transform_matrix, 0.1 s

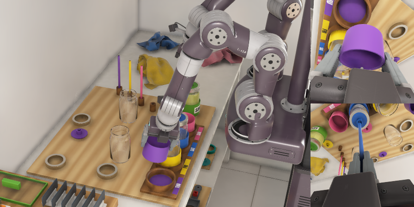R 335 -25 346, 26 -6 -96, 24 97 0, 9. L 354 180 176, 28 -28 -92, 93 32 18, 85. Base. Camera -24 1515 1211, 24 -81 -53, -96 -29 2
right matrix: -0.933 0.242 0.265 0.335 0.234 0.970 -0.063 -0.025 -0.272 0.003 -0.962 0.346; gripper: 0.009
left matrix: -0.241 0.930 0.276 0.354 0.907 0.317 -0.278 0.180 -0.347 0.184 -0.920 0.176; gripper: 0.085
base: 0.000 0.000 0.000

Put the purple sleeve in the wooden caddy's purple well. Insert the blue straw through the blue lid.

right matrix: -0.935 0.235 0.265 0.335 0.227 0.972 -0.063 -0.025 -0.273 0.001 -0.962 0.346; gripper: 0.006
left matrix: -0.565 0.768 0.302 0.336 0.713 0.639 -0.290 0.192 -0.415 0.052 -0.908 0.132; gripper: 0.077
